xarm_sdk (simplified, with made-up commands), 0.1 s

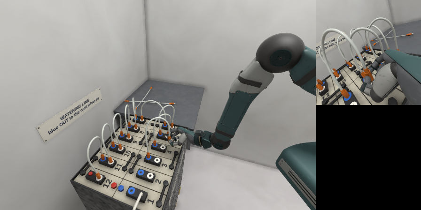R 339 529 948, -14 89 -44, 99 14 -3, 0, tips 18 36 105, 19 57 108, 7 45 63. Base. Camera -166 590 1479, 84 -3 -54, -4 -100 -1
arm.set_servo_cartesian([339.1, 528.6, 948.5, -175.5, -64.0, 94.0])
arm.set_gripper_position(0)
arm.move_thumb(17.7, 35.9, 105.0)
arm.move_index(18.6, 57.1, 107.9)
arm.move_middle(6.8, 44.7, 62.8)
base.move(0.0, 0.0, 0.0)

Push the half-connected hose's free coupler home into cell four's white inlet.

arm.set_servo_cartesian([354.7, 534.4, 925.7, -179.0, -65.6, 96.1])
arm.move_thumb(21.3, 57.9, 90.2)
arm.move_index(23.8, 32.2, 88.5)
arm.move_middle(6.7, 44.8, 62.7)
